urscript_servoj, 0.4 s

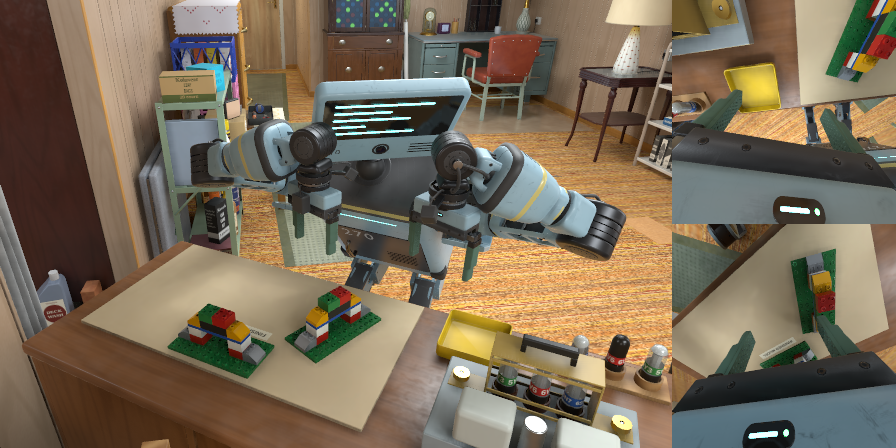R joints 153 13 -74 93 -67 108 -73, 454 -11 186, 1 0 -100, 34 94 1, 87. L joints 156 51 -75 108 120 -115 47, 444 250 200, 0 -1 -100, -34 -94 1, 110. Torso joints 184. Base. Camera 1234 415 682, -80 -39 -46, -44 90 0
servoj([2.6646, 0.2250, -1.2967, 1.6256, -1.1636, 1.8841, -1.2721]) # right
rq_move(53) # right
servoj([2.7246, 0.8820, -1.3174, 1.8927, 2.0872, -2.0121, 0.8242]) # left
rq_move(1) # left
set_torso([0.184])
set_base([0.000, 0.000, 0.0000])

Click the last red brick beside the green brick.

servoj([2.6674, 0.2699, -1.2949, 1.6756, -1.1360, 1.8865, -1.2607]) # right
rq_move(0) # right
servoj([2.7217, 0.8829, -1.3190, 1.8953, 2.0850, -2.0097, 0.8240]) # left
set_torso([0.185])
